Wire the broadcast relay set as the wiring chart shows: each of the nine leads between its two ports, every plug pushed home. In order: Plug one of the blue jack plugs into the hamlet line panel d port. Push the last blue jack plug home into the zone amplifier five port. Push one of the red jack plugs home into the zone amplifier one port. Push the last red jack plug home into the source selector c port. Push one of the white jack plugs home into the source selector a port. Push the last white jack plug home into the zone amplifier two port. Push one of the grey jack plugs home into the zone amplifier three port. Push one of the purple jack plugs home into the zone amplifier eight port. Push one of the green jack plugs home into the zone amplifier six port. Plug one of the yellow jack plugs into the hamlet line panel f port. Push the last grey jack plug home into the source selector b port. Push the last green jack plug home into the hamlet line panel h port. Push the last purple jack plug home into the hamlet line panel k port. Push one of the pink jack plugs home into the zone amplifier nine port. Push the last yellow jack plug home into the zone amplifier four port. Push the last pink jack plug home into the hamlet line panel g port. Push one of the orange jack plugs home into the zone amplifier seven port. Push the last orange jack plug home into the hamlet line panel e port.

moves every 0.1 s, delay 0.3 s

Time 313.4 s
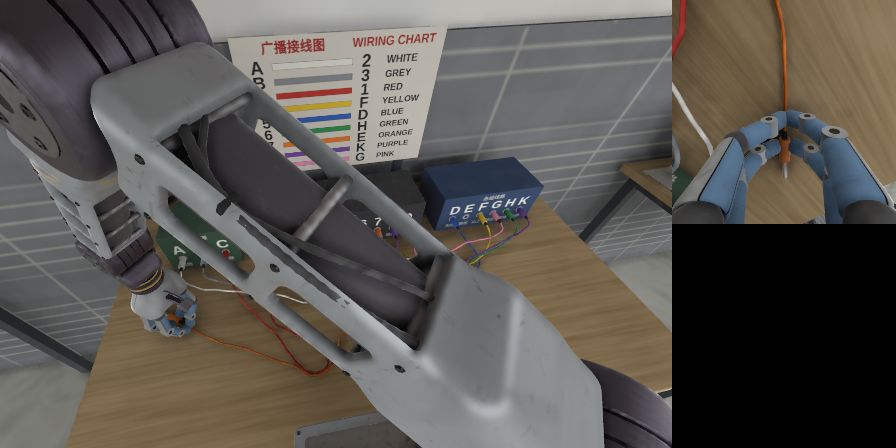C547 R417655325505600497461499408000t518498647i518507648m482511646r482489646e464517300 E490547

R537474511500506500500
R547487513500508500500
R551495514500508499500
R552500514500509499500
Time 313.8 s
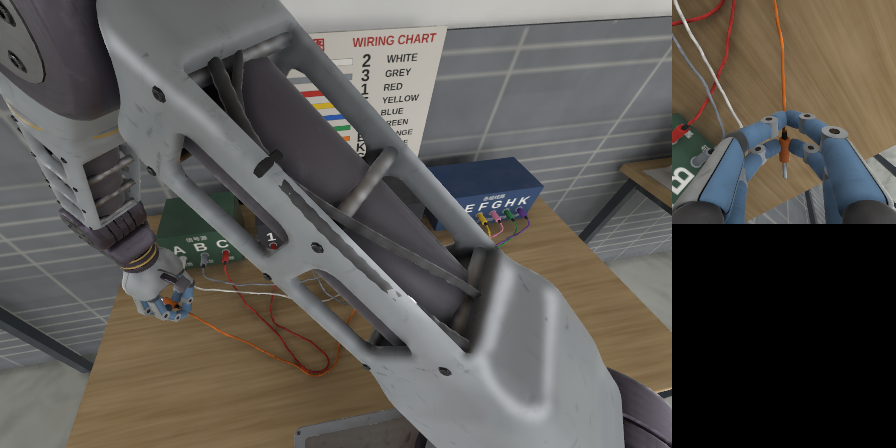C547 R422639327504600498460500408000t518498647i518507648m482511646r482489646e473504298 E490547

R553501514500509500500
R553500514500509500500
R552500515500509499500
R552501515500509499500
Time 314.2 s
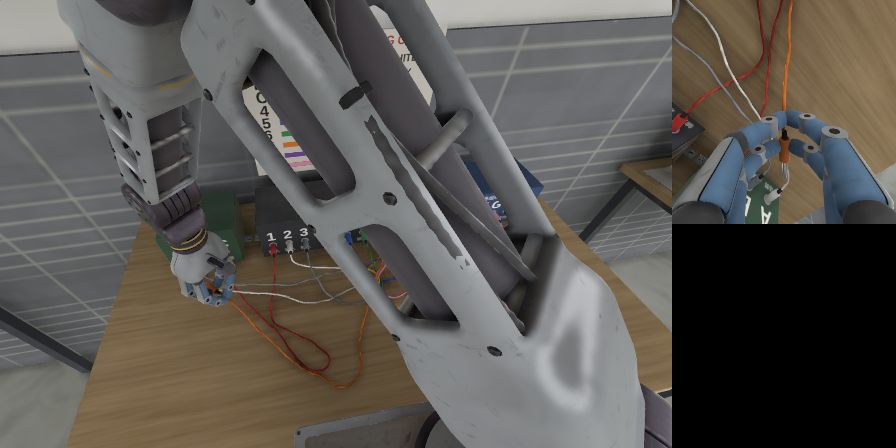C547 R443636332504600497449500414000t518498647i518507648m482511646r482489646e485496301 E490547

R552501514499508499500
R552500514500508499500
R552500515500509499500
R553500515500509500500
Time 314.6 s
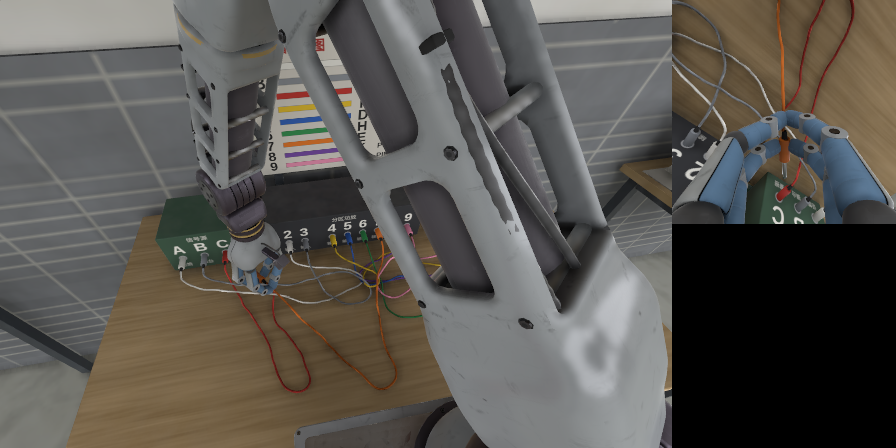C547 R466636339504600496438499422000t518498647i518507648m482511646r482489646e497491306 E490547

R553501515500509500500
R552500514500509499500
R552500514500509499500
R553500514500508499500
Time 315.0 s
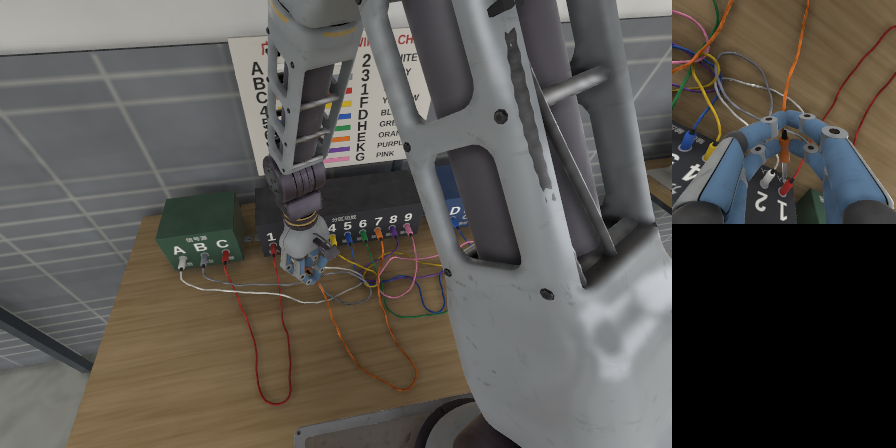C547 R488636345503600495428499430000t518498647i518507648m482511646r482489646e509488312 E490547

R553501514500508499500
R552501514500509499500
R552500514500509499500
R552500515500509499500
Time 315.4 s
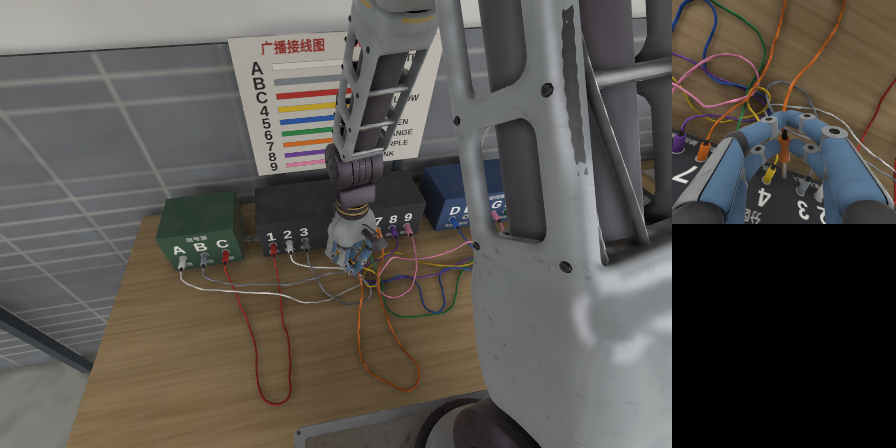C547 R511636351502600495420499440000t518498647i518507648m482511646r482489646e523487317 E490547

R552500515500509499500
R552500514500509499500
R553500514500508499500
R553500515500508499500
